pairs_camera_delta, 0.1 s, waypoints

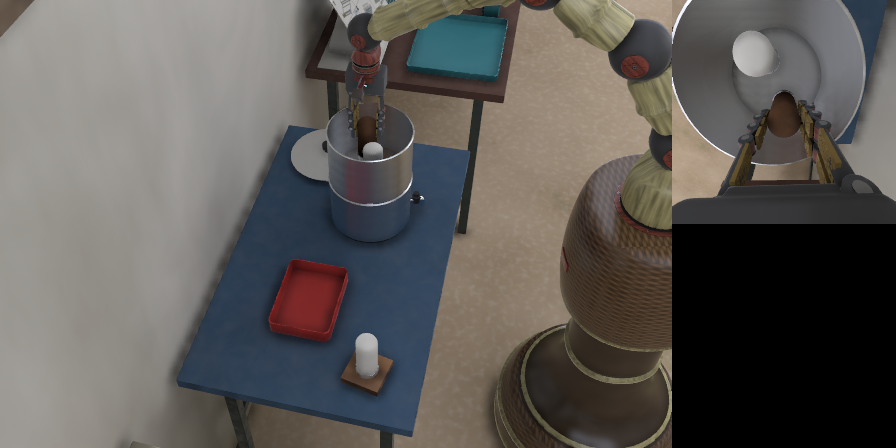R 77 -239 1888, 4 66 75, -97 -14 18, 46. Camera 1531, -4 -66 -75

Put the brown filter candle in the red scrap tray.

position x=+0 y=+0 z=+0 rotation rx=-1.9 ry=-32.7 rz=-36.4 grip=-12
